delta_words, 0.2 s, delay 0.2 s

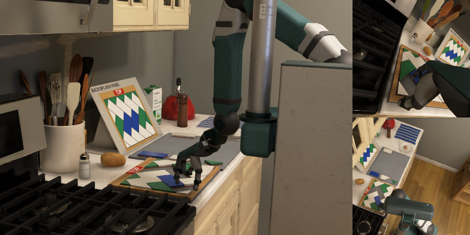R 47 490 1399, -7 100 -6, -72 0 70, 38, tips 15 10 124, 16 83 126, 6 43 74. Base. Camera 540, 1 20 98, 100 -3 0

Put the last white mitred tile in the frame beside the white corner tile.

R right 2 up 10 away 98 tipnear 3 cw 19 tipleft 7 open 1t500499500i500501500m500500499 B500500500
